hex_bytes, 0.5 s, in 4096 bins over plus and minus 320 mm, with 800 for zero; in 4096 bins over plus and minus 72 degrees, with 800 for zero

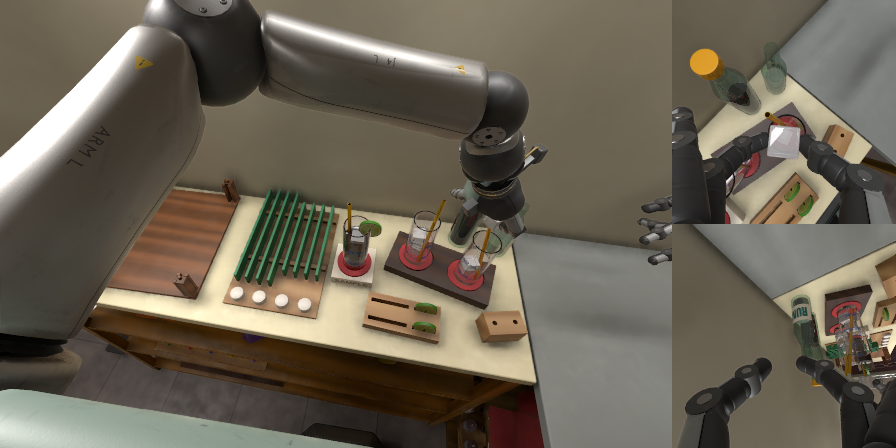R 603 480 393, -55 72 43, -62 1 -79, 23, tips 0 -21 145, 23 102 129, 0 20 147, -23 101 130. L 297 469 380, 44 87 24, 46 2 -89, 23, tips 0 22 144, 23 -89 140, 0 -20 146, -23 -89 140. Base. Head 8 52. Camera 721, 0 79 61, 100 0 0

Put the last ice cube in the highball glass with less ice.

7FC801801800800800D038008008008008008008008008008008008007B783E8D07BD80F861EEC800800800800800800800800800800800800800800800800800
